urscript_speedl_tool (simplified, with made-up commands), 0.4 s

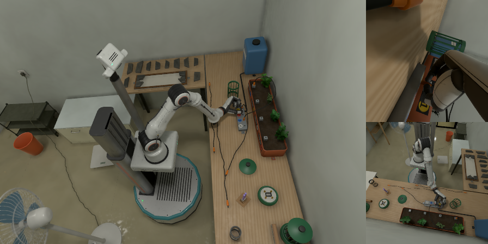R 266 1356 1035, 93 37 -1, 2 -2 100, 0, tips 22 52 155, 26 80 157, 9 64 89, -14 61 79, -31 59 72. Base. Camera 1402, -12 81 57, 99 14 0

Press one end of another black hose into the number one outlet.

speedl(in_tool([-0.001, 0.000, -0.001, 0.00, 0.00, 0.00]), a=5)
rq_move(240)
set_thumb([0.002, -0.020, 0.000])
set_index([-0.003, 0.024, -0.002])
set_middle([0.000, -0.005, 0.015])
set_ring([0.000, -0.006, 0.014])
set_little([0.001, -0.005, 0.012])
set_base([0.000, 0.000, 0.000])
